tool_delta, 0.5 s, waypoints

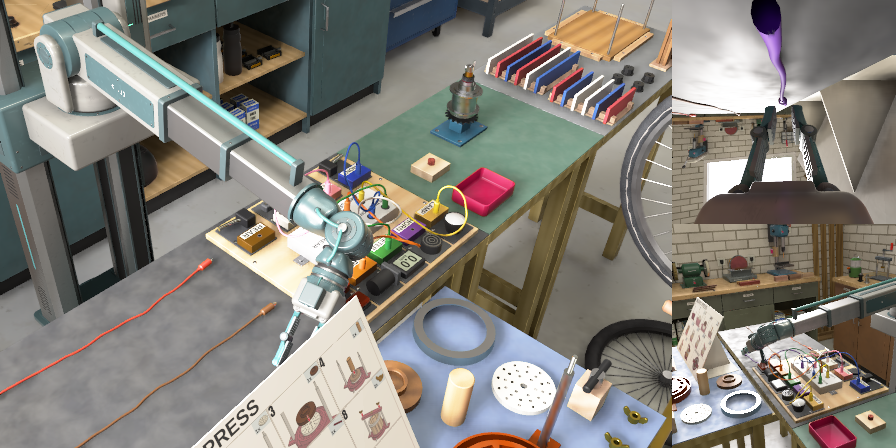R -33 928 779, -40 59 -70, 87 0 -50, 20. Camera 960, 3 63 77, 100 -5 0

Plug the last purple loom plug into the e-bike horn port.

R507498513499500499500
